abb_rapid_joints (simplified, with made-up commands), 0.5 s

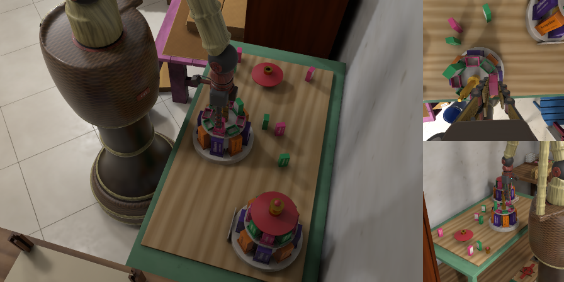R joints -9 18 38 102 -2 22 -13, 500 72 973, 0 -1 -100, 41 -91 1, 19. Torso joints 385. Base. Camera 956 -513 1986, -35 42 -84, 76 65 0
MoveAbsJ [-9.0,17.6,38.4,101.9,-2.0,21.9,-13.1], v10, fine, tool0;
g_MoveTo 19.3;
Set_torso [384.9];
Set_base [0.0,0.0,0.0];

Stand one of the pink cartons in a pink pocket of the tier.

MoveAbsJ [-8.9,18.8,39.0,101.3,-2.1,20.6,-13.1], v30, fine, tool0;
g_MoveTo 17.5;
Set_base [0.0,-0.1,0.0];
